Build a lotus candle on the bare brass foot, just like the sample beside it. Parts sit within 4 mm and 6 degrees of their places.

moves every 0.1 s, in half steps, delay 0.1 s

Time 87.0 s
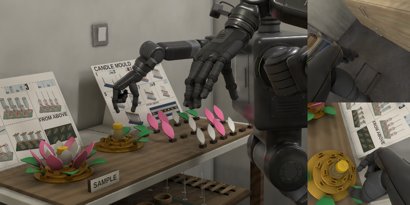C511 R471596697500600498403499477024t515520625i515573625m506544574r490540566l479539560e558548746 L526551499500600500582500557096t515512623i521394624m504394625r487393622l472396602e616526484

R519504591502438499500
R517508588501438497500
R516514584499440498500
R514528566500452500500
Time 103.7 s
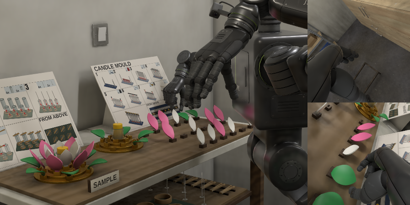C511 R520615776502600498436500423024t515520624i515574625m506543574r490540566l479539560e584559744 L526551499500600500582500557096t515512623i521394624m504394625r487393622l472396602e616526484

R505528494
R511524488
R516516484
R517508483
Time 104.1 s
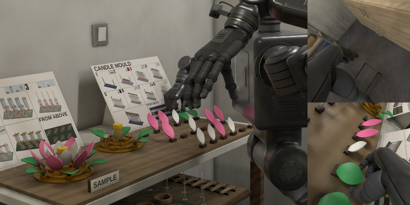C511 R521621775502600499436500423024t515520624i515574625m506543574r490540566l479539560e586560744 L526551499500600500582500557096t515512623i521394624m504394625r487393622l472396602e616526484

R516502484
hold
hold
hold
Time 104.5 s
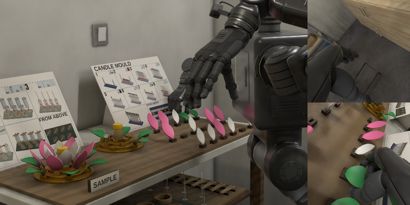C511 R525622772502600499436500423024t515520624i515574625m506543574r490540566l479539560e590561742 L526551499500600500582500557096t515512623i521394624m504394625r487393622l472396602e616526484

Rt500504500i500496500
hold
Rt500504500i500496500
Rt500503500i500496500
